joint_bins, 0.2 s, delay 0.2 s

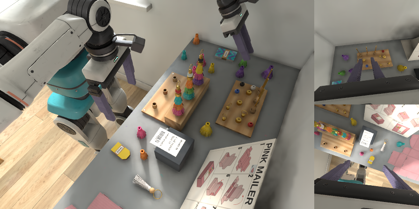R joints 113 45 -87 122 -66 97 -101, 338 -157 326, 0 0 -100, 0 -100 0, 128. L joints 94 42 -92 84 74 -64 37, 666 222 252, 53 -9 -84, -16 -99 0, 33. Torso joints 403. Base. Camera 596 -441 773, -27 53 -81, 93 35 -8

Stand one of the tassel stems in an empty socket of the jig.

126 129 127 130 126 126 128 255 113 113 136 85 138 148 95 65 132 128 128 128
